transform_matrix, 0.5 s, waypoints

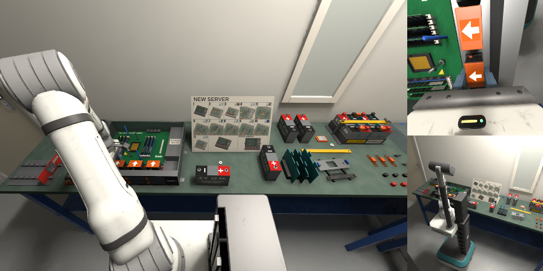R 332 -392 62, 0 0 -100, 1 100 0, 37. Base. Head -90 46. Camera -77 70 738, 0 -70 -72, -100 0 0
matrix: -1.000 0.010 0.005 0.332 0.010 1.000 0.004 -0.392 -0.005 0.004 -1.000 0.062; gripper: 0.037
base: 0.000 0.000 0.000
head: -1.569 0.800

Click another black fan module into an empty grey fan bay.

matrix: -1.000 0.009 0.001 0.331 0.009 1.000 0.005 -0.392 0.000 0.005 -1.000 0.057; gripper: 0.026
